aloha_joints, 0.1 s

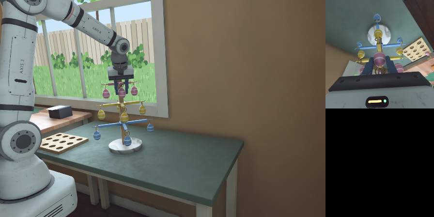R joints 8 9 108 22 52 -64, 560 -1 316, 26 26 -93, -70 72 0, 35. Torso joints 415. Camera -278 -691 487, 84 48 -24, 48 -88 -5
[0.134, 0.149, 1.886, 0.383, 0.903, -1.115, 0.32, 0.415]

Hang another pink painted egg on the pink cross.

[0.116, 0.169, 1.881, 0.386, 0.882, -1.105, 0.26, 0.415]
